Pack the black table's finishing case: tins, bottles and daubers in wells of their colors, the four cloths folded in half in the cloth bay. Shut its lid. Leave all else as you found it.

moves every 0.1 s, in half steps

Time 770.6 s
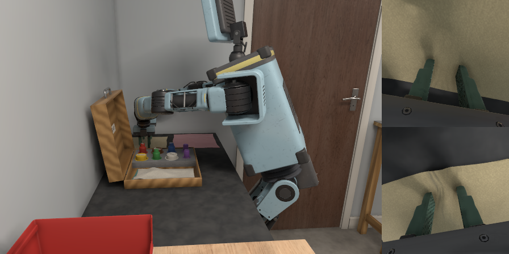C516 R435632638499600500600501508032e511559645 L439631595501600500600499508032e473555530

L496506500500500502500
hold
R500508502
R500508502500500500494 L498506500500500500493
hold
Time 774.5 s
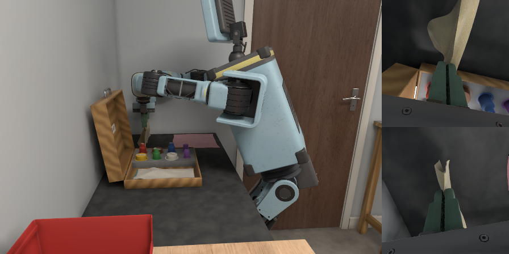C516 R438598633500600500599500511002e513542652 L442597590499600500599501511002e466533518

R517462457500496500500 L520462459
R517464455500496500500 L523464457500496498500
R517468455500496498500 L523468453498496500500e491466449
R517468453500496500500 L525470453498496500500
R519472449500496500500 L527472451500496498500
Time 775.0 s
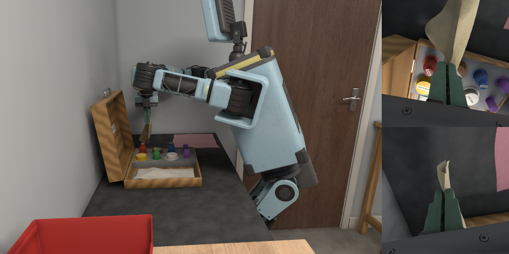C516 R442588620500600501599500515002e513537652 L448587579499600500599501515002e462524504

R519478449498496500500 L527476451500494498500
R513480451498490500500 L529480454500490500500
R509484454500484500500 L533486458500484500500
R507490454500480498500 L536490462500478498500
R505494452500476498500 L538492464498476498500e502478466
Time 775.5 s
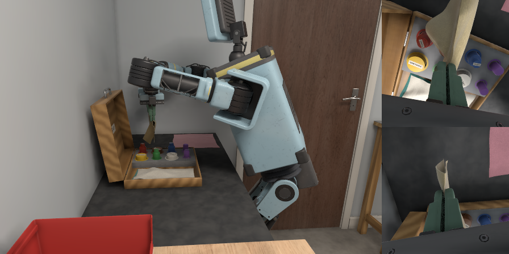C516 R446583609500600500597500524002e511535649 L455583567499600500597500524002e461520490

R503496452500476500500 L538494464498476500500
R505498450500476500500 L540496464500476500500
R505498448500476500500 L540498462500476498500
R507500446498476500500 L540500462500476498500
R507500446498476500500 L540500462500476500500
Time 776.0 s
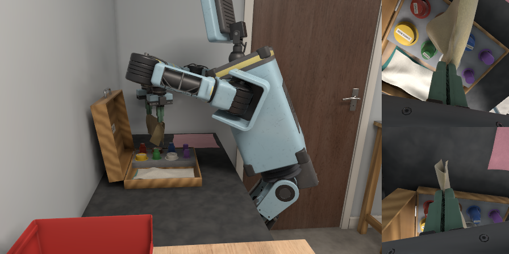C516 R448582593501600500588499547002e507535642 L467581556500600500588500548002e462516480

R507500444500476500500 L540500464500476500500
R507500442500476500500 L538500464498476498500e508486474
R509500444500476500500 L538500464498476498500
R509502444500476500500 L538500466500476500500
R509502442500476500500 L536500466500478500500
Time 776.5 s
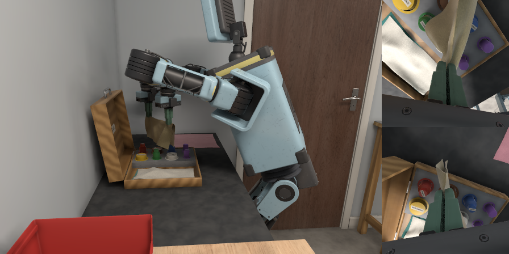C516 R450582578501600501575499566002e504535634 L478582547500600500575500566002e464513472

R509500450500480500500 L532500472500480500500
R508500460498484500500 L525500477500482498500
R506500470498488500500 L519500485500488498500
R503500480500490500500 L513500489500492500500
R501500490
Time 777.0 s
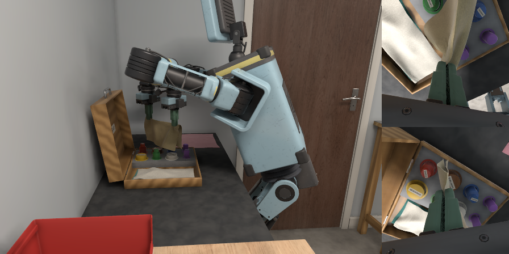C516 R452582568500600500565500576002e501535627 L484581541500600500565500576002e466512468

R500500498
hold
hold
hold
hold
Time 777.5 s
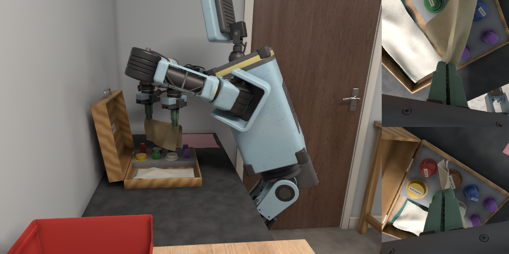C516 R452582568500600500565499576002e501535627 L484582541500600500565500576002e466512468

hold
hold
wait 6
R500500502 L500500502 B500500501
R502500508 L502500506 B500501503
R503500514500502500500 L501500510500502500500 B500502505
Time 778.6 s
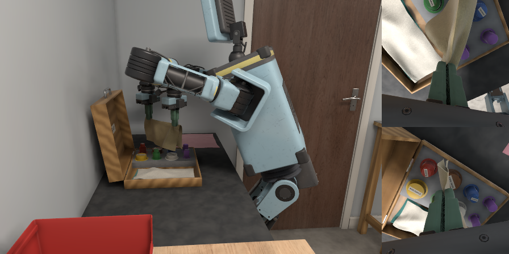C516 R452582568500600500565499576002e501535627 L484582541500600500564500576002e466512468

R505500518500504500500 L501500514 B499503507
R505500520500504500500 L501500518500504500500 B499503509
R506500526500504500500 L501500522500504500500 B499504511
R506500532500504500500 L500500526500504500500e498492530 B499505513
R506500536500506500500 L502500530500506500500 B499506515
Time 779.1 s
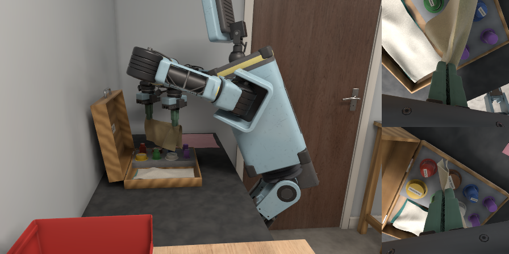C516 R452582568500600500565500576002e500535629 L484582541500600500564500577002e467512468

R508500539500506500500 L502500532500506500500 B499506516
R510502543500506498500 L502502536500506500500 B498506518
R511500547500508498500 L502500540500508500500 B498507519
R513500551500508500500 L504498540500508500500 B498508520
R511500553500508500500 L504500542502508500500 B498508521
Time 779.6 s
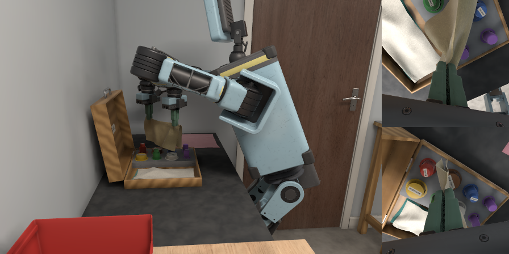C516 R452582568501600500565499576002e497535631 L484582541500600499565500576002e470512467

R511500555500508500500 L501500544502508500500 B498508523
R513500557500510500500e521494545 L501500546500510500500 B498508523
R513500557500510500500 L503500546500510500500 B498509523
R513498557500510500500 L505500548500508500500e501494550 B498509524
R513500557500508500500 L503500548500508500500e501494548 B498509524
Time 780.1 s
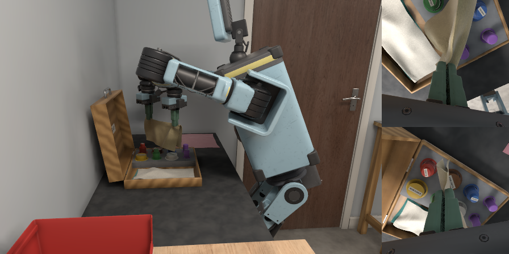C516 R452582568500600500565500576002e495535632 L484582541500600500564500577002e475512466

R513500559502508500500 L501500548500510502500 B498509524
R513500559500510500500 L503500546500510502500 B498509523
R513500555500510498500 L503502544500508500500 B498508523
R511500553500508498500 L503500544502508500500 B498508523
R511500553500508500500 L501500544502508500500 B498508522
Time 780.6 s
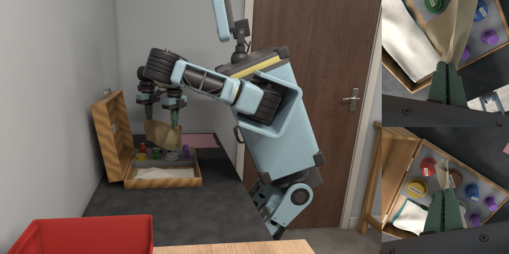C516 R452582567501600500565499576002e493536633 L484582541500600500564500577002e481513465

R511500551500508500500 L502500542500508500500 B499508520
R511500547500508500500 L502500538500508500500 B499507519
R509500545500506500500 L502500536500508500500 B498507518
R508500541502506500500 L502500534500506500500 B498506517
R508500535502506500500 L504500530500506500500e504496528 B499505515
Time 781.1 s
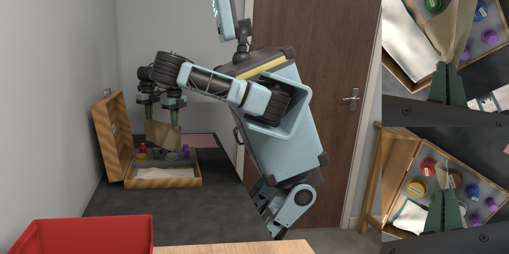C516 R452582567500600500564499576002e493537633 L484582541500600500564500577002e486515465

R506500532500504500500 L500500526e504496526 B499505513
R504500528500504500500 L499500522500504500500 B499504511
R505500522500504500500 L501500518 B499504510
R503498518 L501498514500502502500 B500503508
R503500512500502500500e509494511 L501500510 B500502505
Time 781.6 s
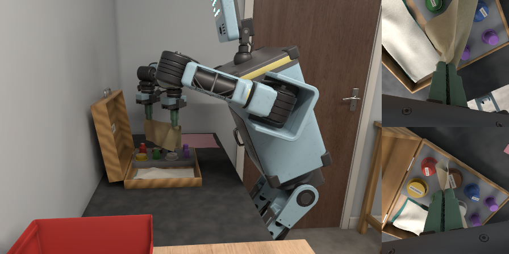C516 R452582567500600501564499577002e492537632 L484581540500600500564500577002e489515465

R502500508 L500500506500502500500 B500501503
L500500504
hold
hold
R500500500 L500500500
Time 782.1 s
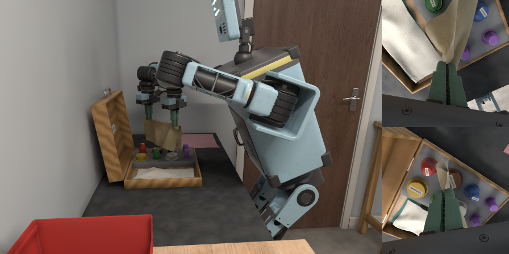C516 R452582567500600501564499576002e493536632 L484581540500600500564500577002e490515465

hold
hold
hold
hold
hold
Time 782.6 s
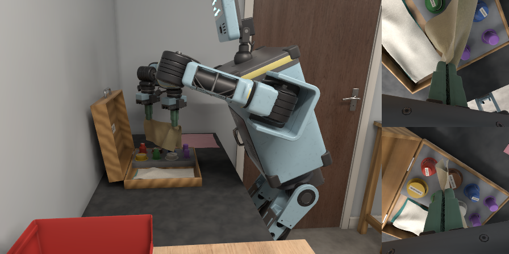C516 R452582567500600501564499577002e493536632 L484582540500600500564500577002e490515465

hold
B500501500
B500506500
B500514501
B500521501
B501526502
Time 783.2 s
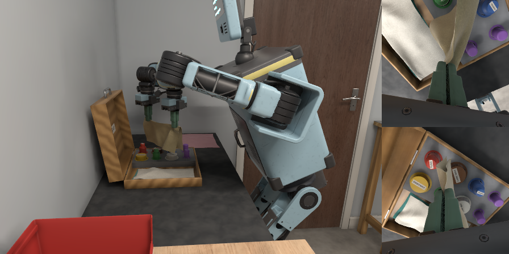C516 R452582560500600500564500577002e493536627 L485582534500600500564500577002e490515460

B501527502
B500522501
B500514500
B500506500
hold
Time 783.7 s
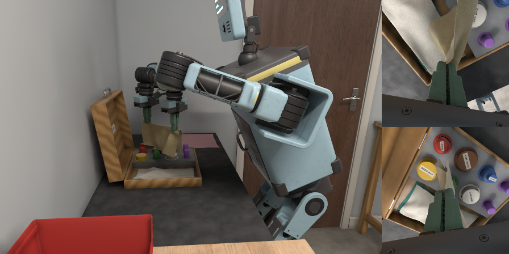C516 R453582551500600501564499577002e493536617 L485581524500600500564500577002e491515449

hold
hold
hold
hold
hold
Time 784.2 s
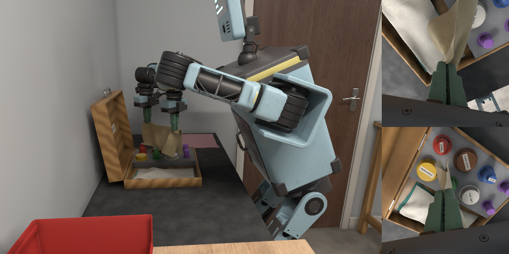C516 R453582551500600501564499577002e493536617 L485581525500600500564500577002e491515449

R498500498500496500500 L504500500500496500500
R496500494498492500500 L506502500500494500500
R495498486498488500500 L508502500500488500500
R495500482500486500500 L510500501500484500500
R493500480500482500500 L512500501500482500500
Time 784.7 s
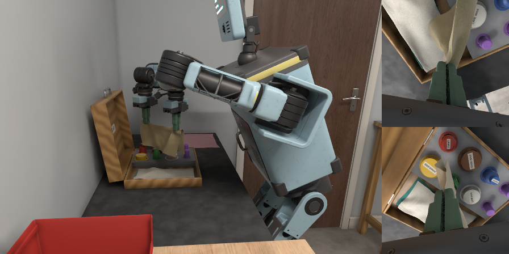C516 R452582549500600500558500582002e492536615 L487582525500600500557500582002e491514450

R493500478500478500500 L514500503500478500500
R496500474500476500500 L514500505500476500500
R496500474500476502500 L512500505500478500500
R496500474500478502500 L510502505500478500500
R498500474500478500500 L510500505500478500500
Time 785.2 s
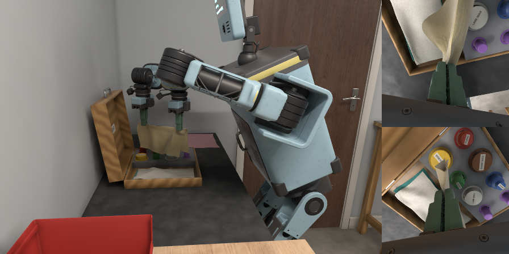C516 R450582541500600500537500593002e488537610 L490582526500600500537500593002e492513451

R498502474500478500500 L510500505500478500500
R497502476500478500500 L510502507500476500500e506488506
R499502476500476500500 L508502506500476500500e506488506
R499502476500476500500 L506502508500478500500e504494508
R500502474500478500500 L506502508502478500500e504494508
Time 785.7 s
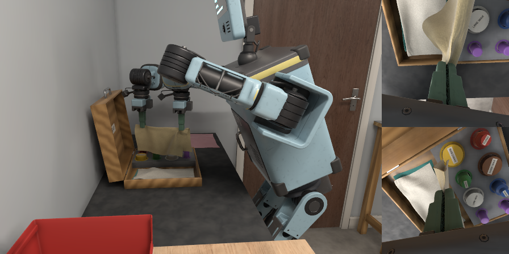C516 R450583534500600500516500599002e485537604 L493582528500600500517500599002e493511453

R500504474500478500500 L506504508500478500500
R502510470500478500500 L506510504500478500500
R502516466500478500500 L506516500500478500500
R504520468500480500500 L504520496500480500500
R504520474500484500500 L502520496500484500500
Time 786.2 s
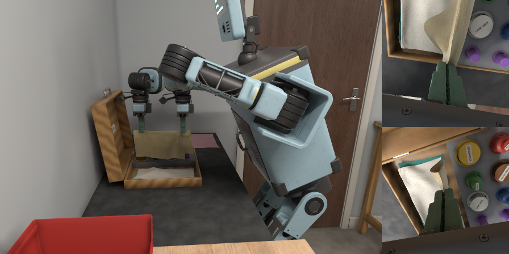C516 R451587526500600500497500600002e482538598 L494586529500600500497500600002e493511455

R501516482500488500500 L502516500500488500500
R501512490500492500500 L502512500500492500500
R500506496
R500502498
hold
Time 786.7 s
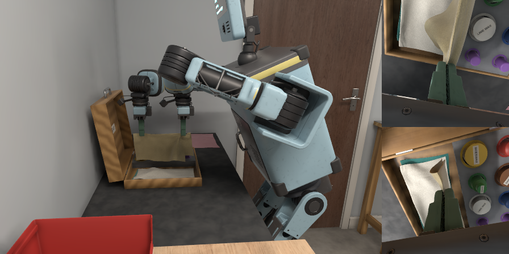C516 R451589524500600500492500600002e481540596 L494588529500600500492500600002e493512455

hold
hold
hold
hold
hold
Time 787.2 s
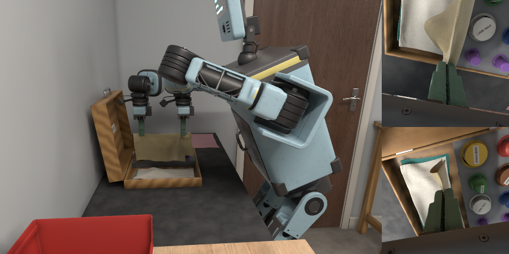C516 R451589524500600500492500600002e481540596 L494588529500600500492500600002e493512455

hold
hold
hold
hold
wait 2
Le490524495
